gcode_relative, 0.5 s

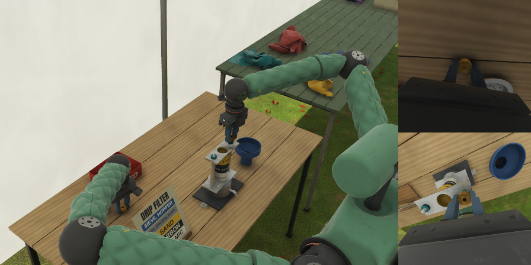R 643 -135 238, 1 0 -100, 0 -100 0, 27. L 814 268 12, 0 0 -100, 2 100 0, 28. Base. Camera -121 862 1169, 55 -59 -59, -71 -70 4

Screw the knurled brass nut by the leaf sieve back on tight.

T1 G91 G1 X0.4 Y-0.3 Z-0.3 A-0.1 B0.1 C-1.4 S38.0
T2 G91 G1 X0.2 Y0.8 Z16.9 A0.2 B0.1 C2.5 S0.0
